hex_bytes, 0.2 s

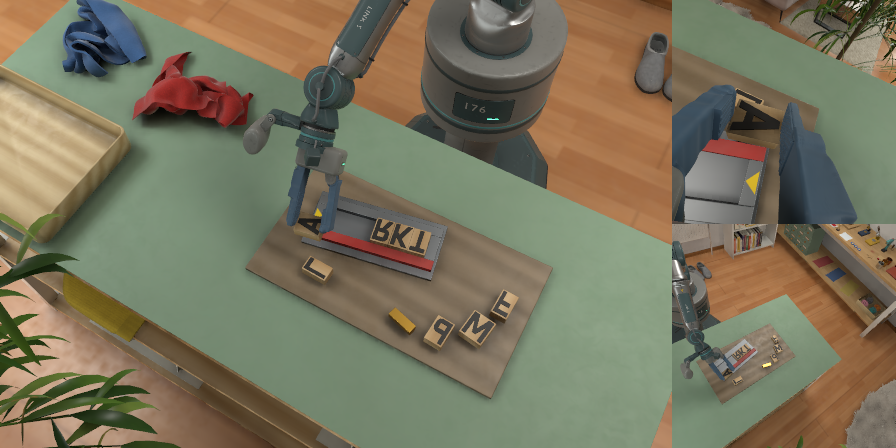R -117 1116 635, -28 64 -72, -93 1 37, 50. Base. Camera 1221, -3 87 49, 100 4 0

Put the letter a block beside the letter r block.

7E972F7CBAA98126208F9800800800
